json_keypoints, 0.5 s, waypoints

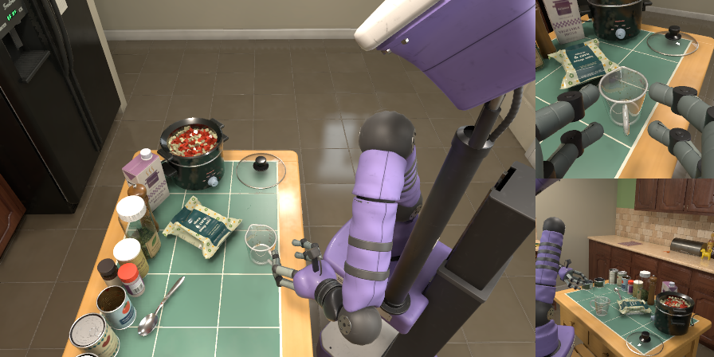R 156 333 162, 89 -24 -39, -27 -96 -1, 39, tips 18 -28 146, 18 28 147, -18 28 146, -18 -27 146. Camera -149 713 932, 48 -49 -72, -72 -70 0
{"arm": {"points": [49.3, 362.2, 208.8, 163.9, 361.6, 162.6, 148.2, 304.4, 162.3], "thumb": [18.1, -27.7, 146.4], "index": [18.4, 27.6, 146.8], "middle": [-18.4, 27.9, 146.3], "ring": [-18.4, -27.2, 146.0]}}

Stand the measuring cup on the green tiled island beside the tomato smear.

{"arm": {"points": [48.6, 363.0, 210.5, 163.3, 362.5, 164.3, 147.5, 305.2, 164.0], "index": [18.4, 27.5, 146.9], "middle": [-18.4, 27.5, 145.6], "ring": [-18.4, -28.3, 145.8]}}
